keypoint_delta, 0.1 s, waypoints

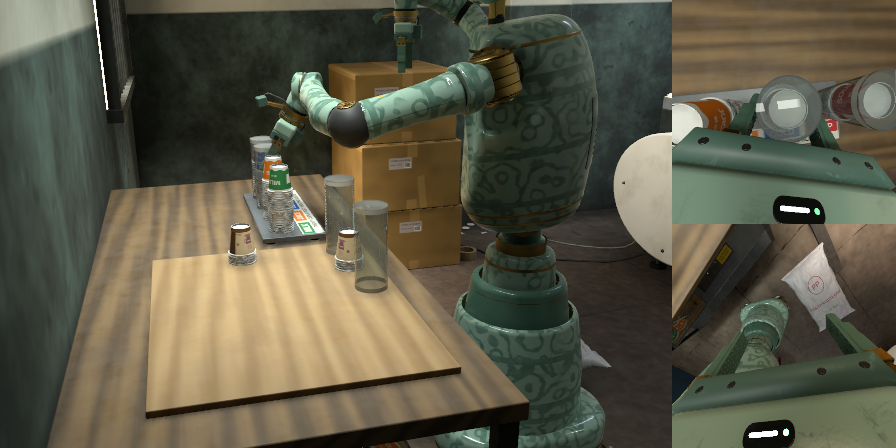R 194 193 2001, 0 100 0, 26 0 97, 110. L -176 388 1657, -50 86 4, 8 0 100, 61. Base. Camera 519, -1 31 95, 100 2 0

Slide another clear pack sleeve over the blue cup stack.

R500500499 L500503500500501495500501504 B500500500
